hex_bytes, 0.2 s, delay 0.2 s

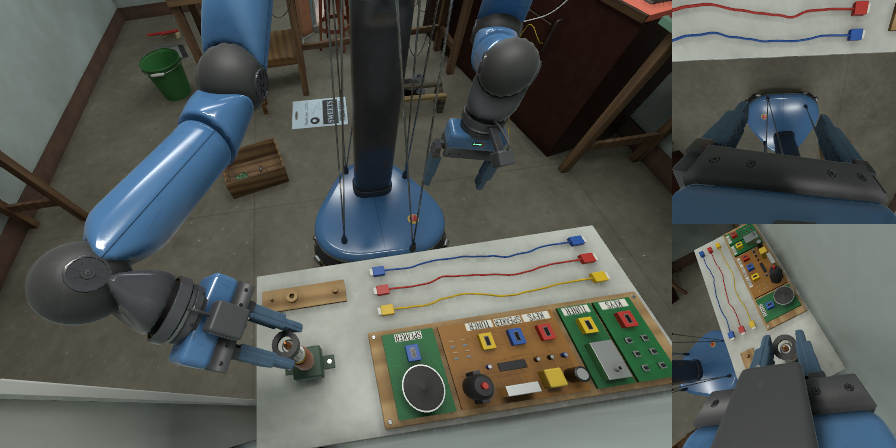R -93 406 71, 69 71 -13, -18 0 -98, 33. L 205 491 395, -10 99 -8, -99 -9 9, 94. Base. Camera 637, -6 85 52, 100 7 0

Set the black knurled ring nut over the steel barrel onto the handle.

7987F786E800800800C0C800800800800800800000800800800
